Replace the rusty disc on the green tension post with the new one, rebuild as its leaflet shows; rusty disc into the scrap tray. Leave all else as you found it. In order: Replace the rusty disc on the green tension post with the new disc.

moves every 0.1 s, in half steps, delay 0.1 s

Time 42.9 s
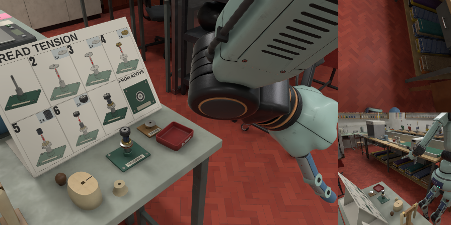C536 R569577329579557522530496405142t500418647i571541647m429541647e547477263

hold
B505499500
B518497500
B533494500
B545492500
B549491500
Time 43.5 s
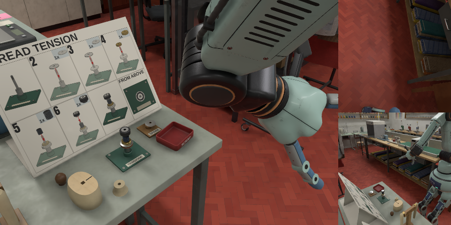C536 R566576338579557523530496405142t500418647i571541647m429541647e545477269

B545492500
B533494500
B517497500
hold
hold
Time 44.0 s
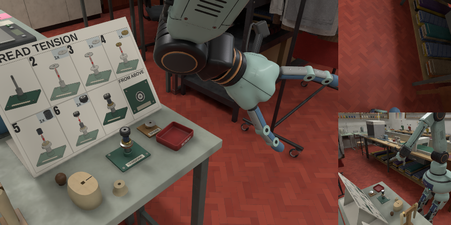C536 R559577357579557522530495405142t500418647i571541647m429541647e538477289

hold
hold
hold
hold
hold
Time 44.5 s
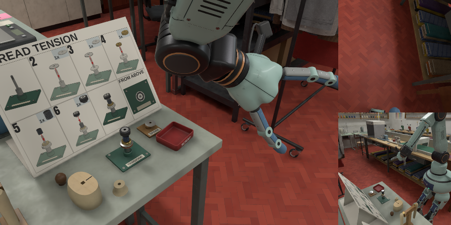C536 R559577355579557522530496405142t500418647i571541647m429541647e538477289

R482500506513508506500t500507500i494497500m506497500
R464500513524516510500t500512500i490494500m510494500
R454500517528520512500t500511500i490494500m510494500
R449500517528522512500t500509499i491495499m509495499
R448500519527522514500t500506500i491495500m509495500
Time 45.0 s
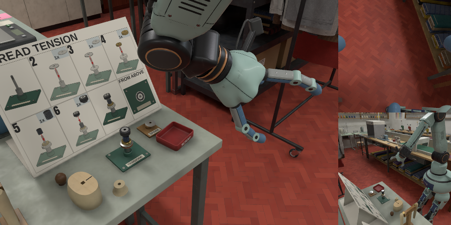C536 R551577358578559523518514403124t500430647i560535647m440535647e536479290

R447502521525520513500t500505500i490495500m510495500
R446502520524522515500t500505500i490494500m510494500
R446502520524522515500t500507500i490494500m510494500
R446502520524522515500t500508500i490494500m510494500
R446502520524522515500t500508500i490494500m510494500
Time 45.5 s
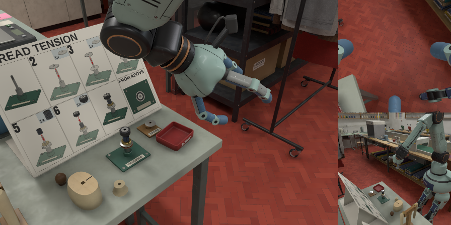C536 R536577364575563522495538408096t500440647i546527647m454527647e530482295

R446504520523524517500t500508500i490494500m510494500
R448504519523524517500t500508500i490494500m510494500
R448504519522524516500t500509500i490494500m510494500
R451504518522524516500t500511500i495497500m505497500
R451504518522526516500t500512500i495497500m505497500
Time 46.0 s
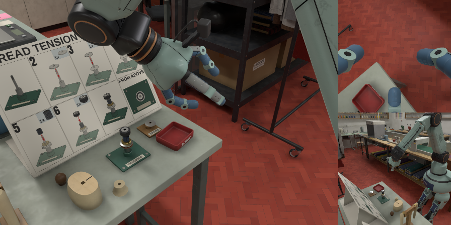C536 R522578369570569519468554422065t500453647i532518647m468518647e524486300

R451504518519526517500t500512500
R453506519519526517500t500503499i493496498m507496498
R455506518519526517500t500512496i482490493m518490493
R456506516519526517500t500505499i495497498m505497498
R459508515517526516500t500512497i490494496m510494496
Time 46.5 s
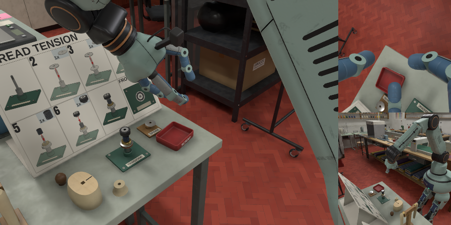C536 R508580374563576516442560445036t500468645i520511643m480511643e519491305

R461508516517528516500t500497502i511506504m489506504
R461508516517528516500
R461508516516528518500
R464508513514526517500
R468508514514528517500i501501500m499501500
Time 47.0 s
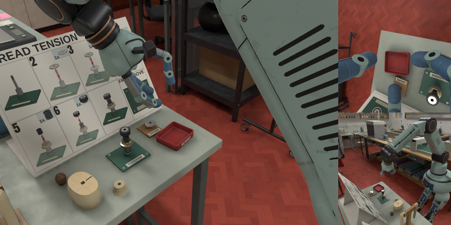C536 R497582378555582513422557473049t500467646i528516647m472516647e515496309

R468510514514530517500
R468510513513530516500
R471510512510528517500
R474512511512528518500
R476512509512530518500
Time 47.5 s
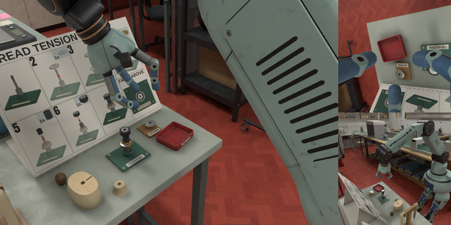C536 R488585382545589509411545503050t500467646i528516647m472516647e512500312

R476512509510530517500
R476512509508530517500
R479514508508532517500
R482514507507532518500
R484514506506530518500
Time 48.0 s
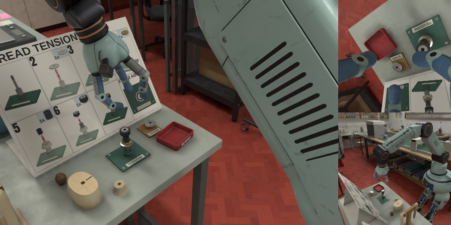C536 R482589384533594506411529534050t500467646i528516647m472516647e512503315

R486514507506532518500
R486516507506532518500
R489516504504530517500
R492516503503532519500
R492516503503532519500
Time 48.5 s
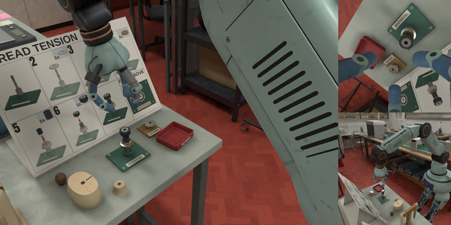C536 R477593385519598503421514560050t500467646i528516647m472516647e513503317

R494516504501532518500
R497518503501532518500
R499520502499532517500
R499516502499530517500
R500510500500518511500
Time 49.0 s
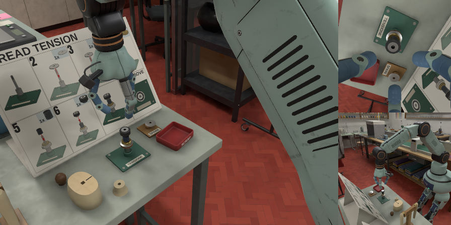C536 R476598386503600500443502582050t500467646i528516647m472516647e517502318

hold
hold
hold
R502520496t500505500i496497500m504497500
R501540492
R502548490i496498500m504497500
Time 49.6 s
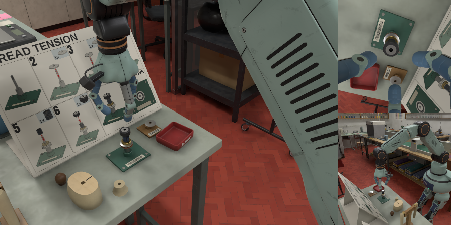C536 R476601386500600500447500585048t500468646i528516647m472516647e518502319

R503548493t500501500i499500500m501500500
R502540496t500504499i495497498m505497498
R501534498t500503500i498499500m502499500
R500520500t500503499i495497498m505497498
Rt500499501i501501501m499501501
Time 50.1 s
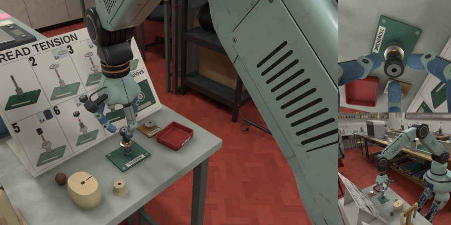C536 R476613384500600500447500585035t500474646i522513646m478512646e516505321

Rt500503499i496498499m504498499
Rt500503501i498499501m502499501
hold
Rt500503501i498499501m502499501
Rt500505500i497498500m503498500
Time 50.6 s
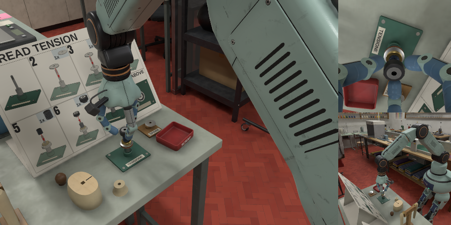C536 R476613384500600500447500585029t500478647i519511646m481511646e516506321

Rt500505500i496498500m504498500
Rt500503500i496498500m501500500
Rt500501499i500499500m501500500
Rt500505497i495497497m506496497
Rt500509496i491494495m511493495
hold
Ri492495496
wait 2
R500500500500458500500
R500500500500418500500
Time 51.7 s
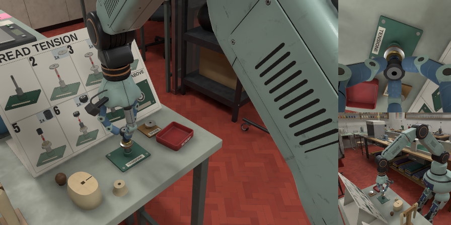C536 R476613384500600500447500585022t500481647i516509646m483510646e516506321

R500498500500404500500
R500498500500404500500t500509496i491494495m511495494
R500500500500404500500t500510496i489493495m513494494
R498500499501404498500t500512495i488492494m514493493
R498498499501404498500
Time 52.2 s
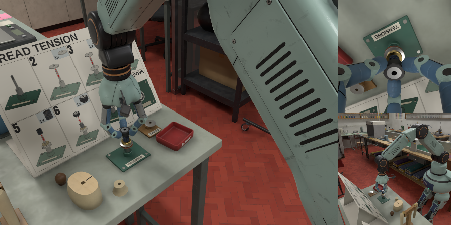C536 R477613384500600500401500516022t500481647i516510646m483509646e516506321

R498498499500404500500
R500498500500404500500
R498498499500404500500
R498498499500404500500
R498500499500404500500
